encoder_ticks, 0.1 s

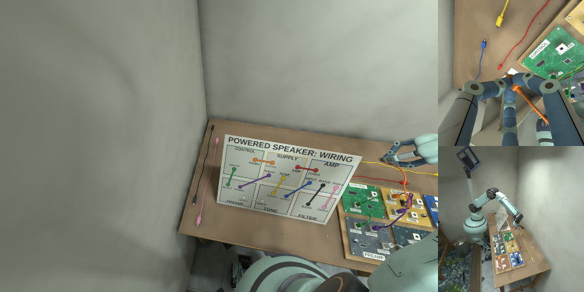R joints 42 43 82 27 67 120, 456 -292 184, 9 40 -91, -99 -4 -12, 4, tips 0 -5 143, 12 4 146, -11 4 146. Torso joints 316. Base. Camera 36 224 754, 53 11 -84, 20 -98 0
2526,2536,2979,2350,2811,3416,4,0,-5,143,12,4,146,-11,4,146,316,0,0,2048

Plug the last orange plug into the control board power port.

2485,2575,2858,2145,2967,3613,0,0,0,141,-10,-1,133,11,-1,133,316,0,0,2048
